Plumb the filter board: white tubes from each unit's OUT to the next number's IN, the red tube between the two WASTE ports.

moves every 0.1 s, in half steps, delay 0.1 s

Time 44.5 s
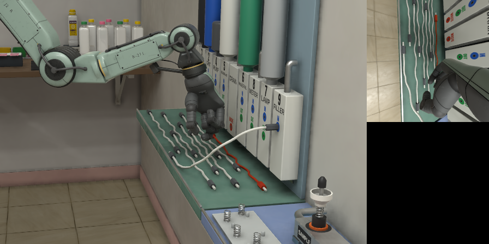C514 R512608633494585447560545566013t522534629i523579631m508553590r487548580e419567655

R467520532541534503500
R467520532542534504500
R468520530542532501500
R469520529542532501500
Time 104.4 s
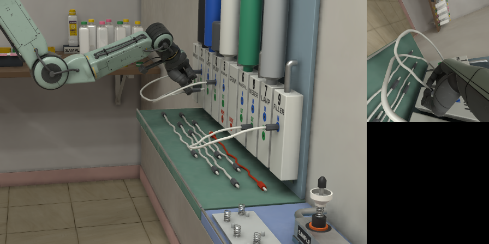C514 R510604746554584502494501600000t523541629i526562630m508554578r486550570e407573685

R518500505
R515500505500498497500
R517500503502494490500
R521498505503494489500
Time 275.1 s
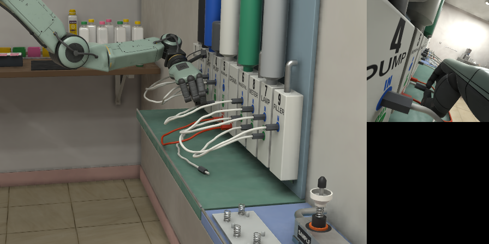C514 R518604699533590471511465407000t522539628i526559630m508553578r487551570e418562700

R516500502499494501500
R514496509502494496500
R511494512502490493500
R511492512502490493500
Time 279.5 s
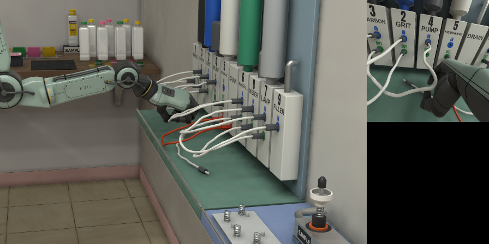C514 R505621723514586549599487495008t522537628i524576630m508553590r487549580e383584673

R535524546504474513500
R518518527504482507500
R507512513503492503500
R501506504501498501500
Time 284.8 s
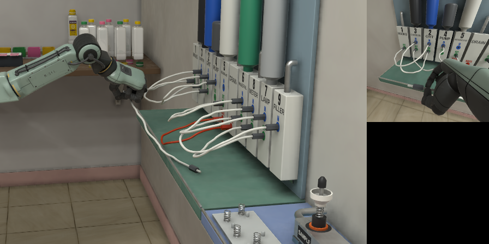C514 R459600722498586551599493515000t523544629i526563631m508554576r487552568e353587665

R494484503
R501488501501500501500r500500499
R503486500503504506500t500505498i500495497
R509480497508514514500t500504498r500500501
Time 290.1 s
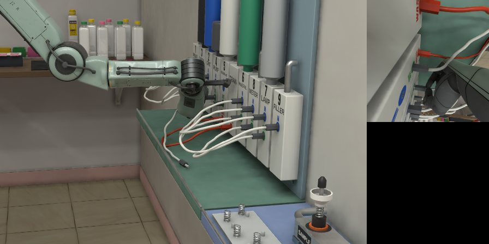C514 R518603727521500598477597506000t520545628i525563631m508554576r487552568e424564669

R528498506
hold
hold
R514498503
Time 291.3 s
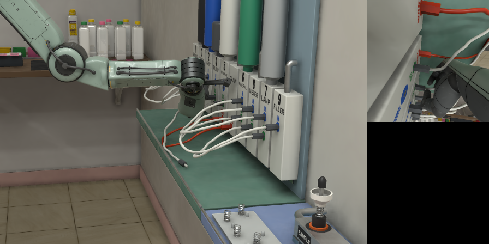C514 R518602727522500598477597505008t522537629i524576631m508552589r487548582e423565668

Rt500499500i500501500r500501500
R497500500t500496500i500504500
R493500493r500500499
R481498477i499503500r500500499
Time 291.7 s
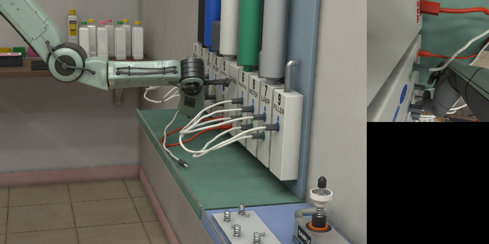C514 R517602726522500598477597505013t522533629i524579631m508552589r487549582e422566668

R467490462r500500499
R462458459r500500499
R463424464r500500499
R470420474496492493500
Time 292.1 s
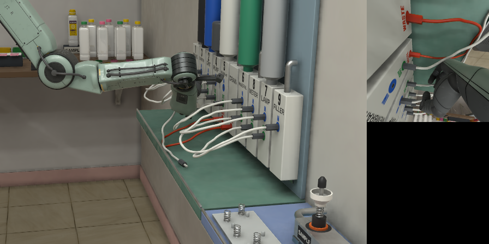C514 R510593718522500598477597505014t522533629i523580631m508552589r487549581e415571665

R478438480489482486500
R479462478482474475500
R478484471478470468500
R471498464477472464500
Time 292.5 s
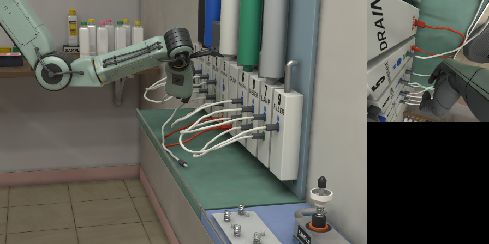C514 R503585712504513599499599487014t522533629i523580631m508552589r487549580e415571664

R467504457476474460500
R465508454476474460500
R463508452476476460500
R462510451476476460500
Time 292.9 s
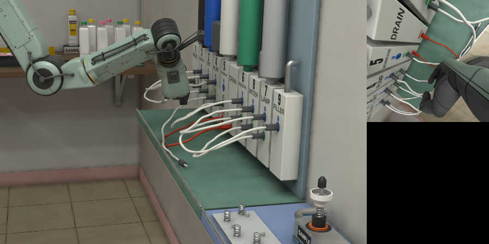C514 R496587702494529595528592473014t522533629i523580631m508552589r487549580e407575663

R460510449476474463500
R459508448474472464500
R460510447473472465500
R462512445473470468500
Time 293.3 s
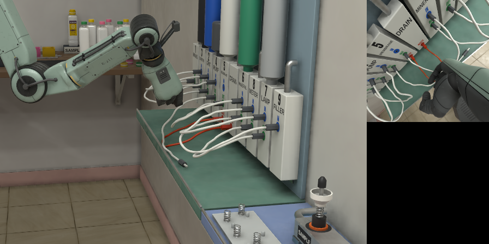C514 R486591689486553583562570465014t522533629i523580631m508552589r487549580e397580661

R465512442473468471500
R466514441470466474500
R469518441467466476500
R473522443467464479500
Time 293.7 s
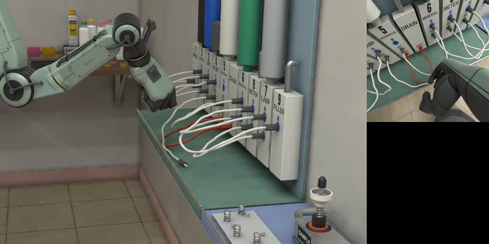C514 R478595674480575564582548470014t522533629i523580631m508552589r487549580e390582660

R478526441467464482500
R483532442465464483500
R488538440465464483500
R492546442465464483500
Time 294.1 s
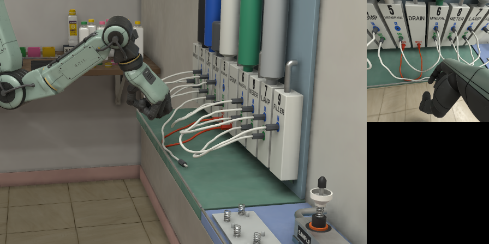C514 R475603660477590536594530484014t522533629i523580631m508552589r487549580e386583660

R497552445465464483500
R503556448465464483500
R510558452465464481500
R517556459465462481500
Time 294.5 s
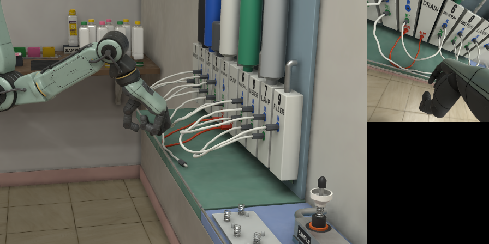C514 R476614649482598509598518502014t522533629i523580631m508552589r487549580e380585661

R522550468465462481500
R527540482465464481500
R533528497467464479500
R538516508468464478500
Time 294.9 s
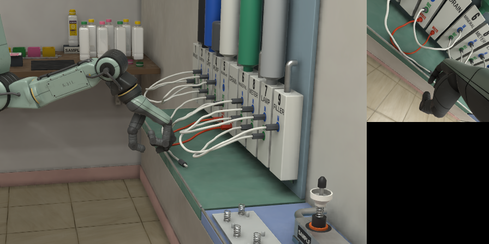C514 R484624643500597477595507530014t522533629i523580631m508552589r487549580e376586663

R539508518469462479500
R536506521471464478500
R529508519477468478500
R519508512485478484500
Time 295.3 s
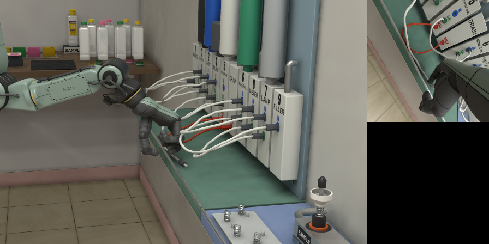C514 R491625645520590462586502551014t522533629i523580631m508552589r487549580e373586664

R511506506495488491500
R504504504
hold
hold
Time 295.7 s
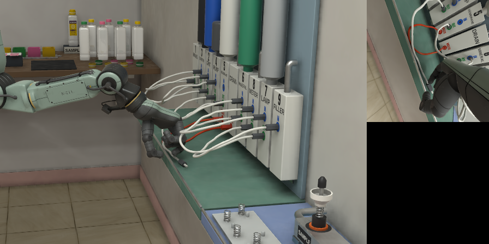C514 R493626646526589461583500555014t522533629i523580631m508552589r487549580e372586665

R500500500
hold
R508500503
R520502509
R524510511
R524518511499502499500
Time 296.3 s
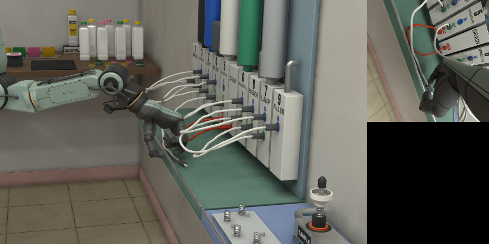C514 R496626647526589461583500555014t522533629i523580631m508552589r487549580e375586664

R515518508
R506514503500500500500
R500508500
hold
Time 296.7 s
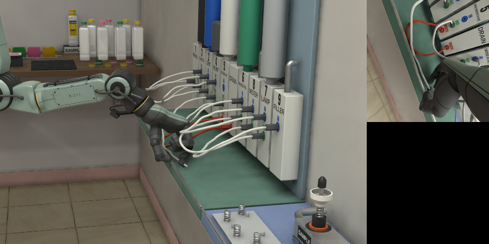C514 R498630649526588461584500554014t522533629i523580631m508552589r487549580e376586664

hold
R500502500i501497500
R500504500i501495500
Ri501495500
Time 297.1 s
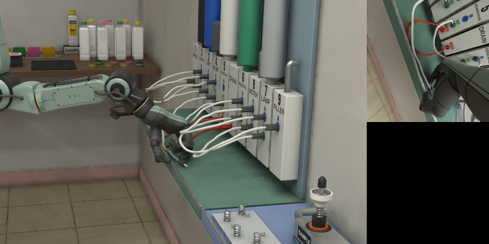C514 R498630649526588461584500554013t522533629i524577631m508552589r487549580e376586664

R500504500i500495500
Ri500495500
Ri500495500
Ri501495500
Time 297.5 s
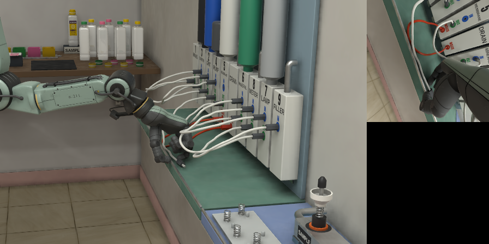C514 R498630649526588461584500554010t522533629i524572631m508552589r487549580e376586664

Ri501495500
Ri500495500
Ri500495500
Ri500495500
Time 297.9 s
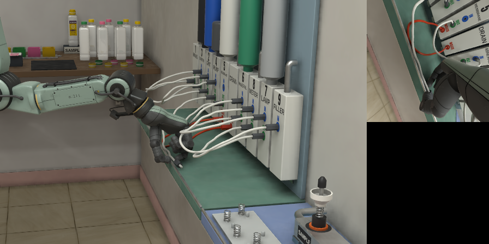C514 R498630649526588461584500554007t522533629i525565631m508552589r487549580e376586664

Ri501495500
R499502499i501495499
R496502498i501495499
R496500498t500503499i500498499r500500499
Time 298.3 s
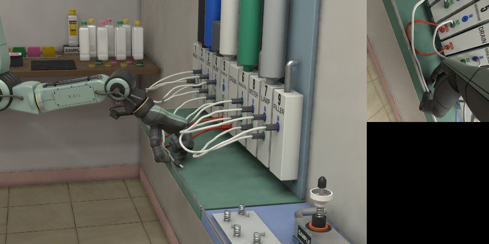C514 R498630649526588461584500554006t522532629i525563631m508552589r487549580e376586664

R493498498t500506498i500496497m500500497r500500497
Rt500506498i501495497m500500496r500500496
R496498498t500505498i501493496m500500496r500500496
R499498499t500500501i500500501m500500503r500500502
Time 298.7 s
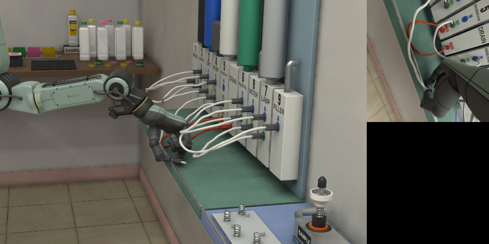C514 R497630648526588461584500554000t523539627i526560629m508552585r487549576e375586664

Rt500503502
R500494500t500505501
R500488500t500506501
R504480502t500507500
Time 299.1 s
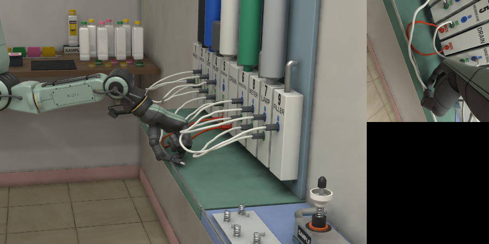C514 R497628648526588461584500554000t522542630i525562631m508552589r487549579e375586664

R507478502t500507499i500499499
R504486502t500504498i500496498
R501494501t501506496i501493496m500500497r500500497
Rt501508495i502490494m500500496
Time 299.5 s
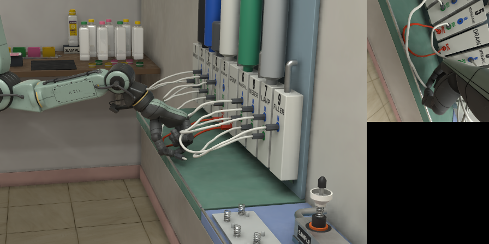C514 R498625649526588461584500555000t522543630i525562631m508552588r487549578e376585664

Rm500500496r500500496
Rm500500496r500500497
Rm500500496r500500497
R500496500500498500500m500500496r500500497
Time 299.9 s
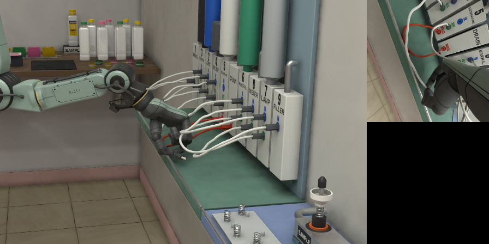C514 R498625649526588461584500555000t522544630i525562631m508552582r487549574e376585664

R500488500497496500500m500500496r500501497
R493492498485492495500m500500496r500501497
R480506499469486488500m500500496r500501497
R459500509466480485500m500501497r500501497
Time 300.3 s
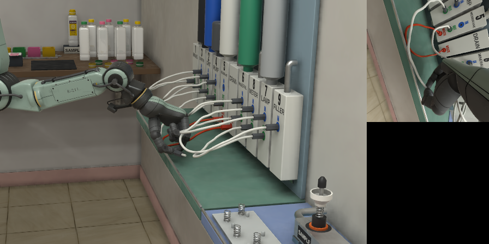C514 R495624648534580450579504561000t522544630i525562631m508553577r487550569e372586665

R439474522476474487500
R433448533489468494500m500501499r500501498
R437432541500464500500
R451422547507462507500
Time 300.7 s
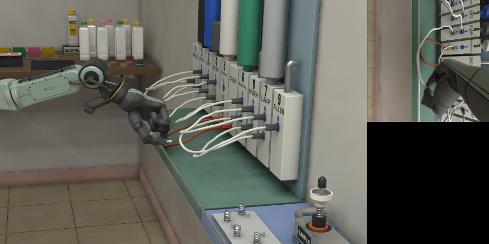C514 R482612656550575456561505579000t522544629i525562631m508554576r487551567e357587668

R467420556510460510500
R497426566510462513500
R530440573507464516500
R557454575504464516500
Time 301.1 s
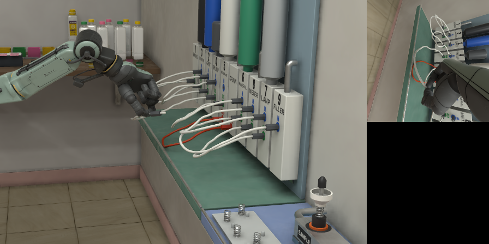C514 R484597672553581474537506593000t522544629i525562631m508554576r487551567e368587666

R574468576502464514500
R580476576502464514500
R577478576501462516500
R576480577501460513500
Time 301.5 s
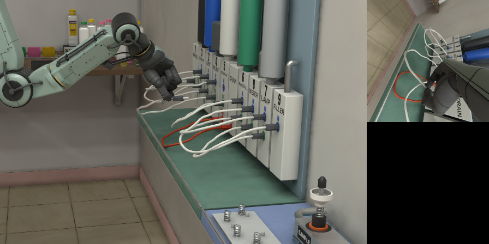C514 R500593689549586488509508599000t522544629i525562631m508554576r487551567e395581666

R577482576501458513500
R572486564501462510500
R564490547500468506500
R544494530500476503500
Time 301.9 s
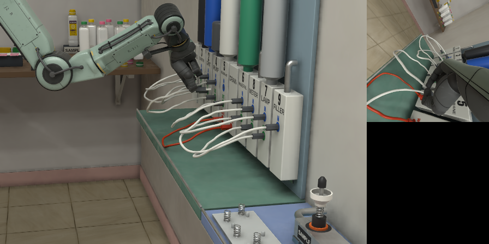C514 R514591701545589500484509598000t522544629i525562631m508554576r487551567e418569669

R527494513500486500500
R511498503
hold
R500500500
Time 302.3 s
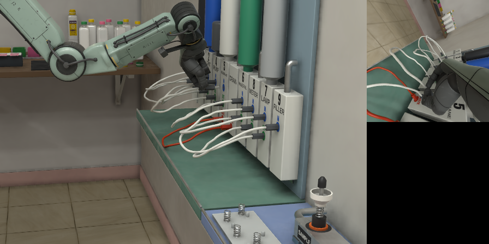C514 R517590703545589502478509597000t522544629i525562631m508554576r487551567e423565670

hold
hold
R504500502
R510500502500500503500
R514500503500502503500
